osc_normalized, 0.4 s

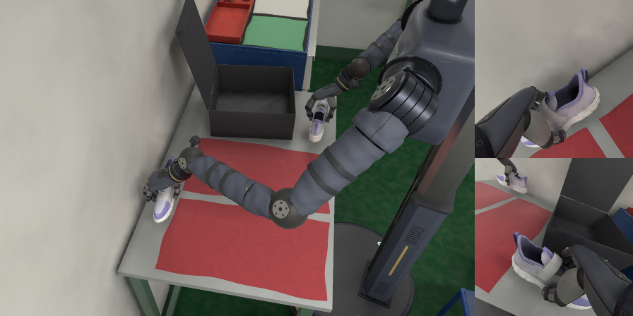R 305 -199 76, -7 30 -95, 97 24 0, 43, tips 16 17 124, 20 76 125, 3 74 126, -13 75 122, -28 89 109. L 633 342 67, 1 0 -100, -97 -26 -1, 43, tips 15 -16 125, 21 -73 126, 4 -76 125, -13 -75 121, -28 -89 109. Base. Camera 105 925 1055, 29 -61 -74, -90 -43 0

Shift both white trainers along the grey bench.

[-0.276, 0.474, 0.176, 0.000, 0.000, 0.000, 0.46, 0.001, 0.009, 0.000, 0.000, 0.000, 0.000, 0.000, 0.000, 0.000, 0.005, -0.010, -0.005, 0.000, 0.000, 0.000, -0.535, 0.055, 0.024, 0.000, 0.000, 0.000, 0.44, 0.000, 0.000, 0.000, 0.000, 0.000, 0.000, 0.000, 0.000, 0.000, 0.000, 0.000, 0.000, 0.000, 0.000, 0.000, 0.000, 0.000, 0.000]
